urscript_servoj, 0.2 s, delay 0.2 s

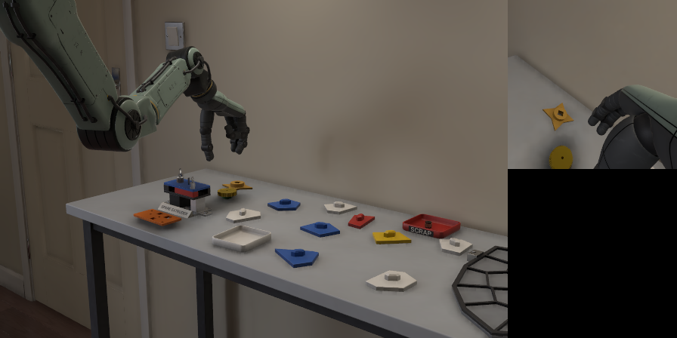R joints -24 34 76 -15 -74 23, 751 262 133, 4 0 -100, 100 1 4, 73, tips 20 12 149, 30 107 150, 8 102 150, -14 48 80. Torso joints 678. Camera -401 -961 499, 70 68 -24, 69 -72 -1
servoj([-0.4215, 0.5917, 1.3292, -0.2688, -1.2932, 0.4003])
rq_move(94)
set_thumb([0.020, 0.012, 0.149])
set_index([0.030, 0.107, 0.150])
set_middle([0.008, 0.102, 0.150])
set_ring([-0.014, 0.048, 0.080])
set_torso([0.678])

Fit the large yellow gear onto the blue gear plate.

servoj([-0.4166, 0.6214, 1.1619, -0.2809, -1.1579, 0.4458])
rq_move(118)
set_thumb([0.020, 0.015, 0.149])
set_index([0.030, 0.098, 0.150])
set_middle([0.008, 0.095, 0.150])
set_ring([-0.014, 0.048, 0.079])
